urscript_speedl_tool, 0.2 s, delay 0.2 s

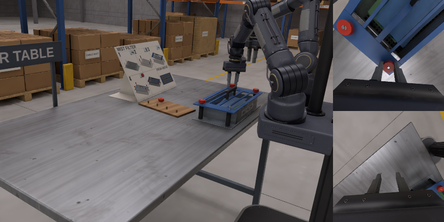R 512 298 1830, 0 100 0, 39 0 -92, 39. L 369 398 1620, -1 100 -2, -99 -2 -14, 27. Base. Camera 491, 2 33 94, 100 -5 0

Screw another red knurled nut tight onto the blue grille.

speedl(in_tool([0.000, 0.000, 0.000, 0.00, 0.00, 0.00]), a=5) # right
rq_move(165) # right
speedl(in_tool([0.000, 0.000, 0.000, -0.02, -0.02, 1.41]), a=5) # left
rq_move(205) # left
set_base([0.000, 0.000, 0.00])
